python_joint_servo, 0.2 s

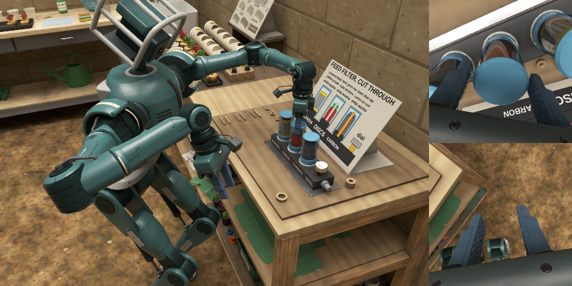R joints 121 69 -99 127 -86 89 57, 405 -269 237, 35 0 -94, 0 -100 0, 39. L joints 96 42 -89 88 -85 96 -129, 511 215 159, 0 0 -100, -7 100 0, 66. Torso joints 335. Base. Camera 641 -915 834, -31 77 -55, 94 35 -4
right.servo_j([2.118, 1.201, -1.728, 2.208, -1.501, 1.545, 1.000])
right.gripper.move(0.039)
left.servo_j([1.678, 0.729, -1.548, 1.543, -1.489, 1.668, -2.252])
left.gripper.move(0.066)
torso.move(0.335)
base.move(0.000, 0.000, 0.000)

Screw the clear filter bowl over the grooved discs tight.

left.servo_j([1.677, 0.730, -1.548, 1.546, -1.489, 1.665, -1.754])
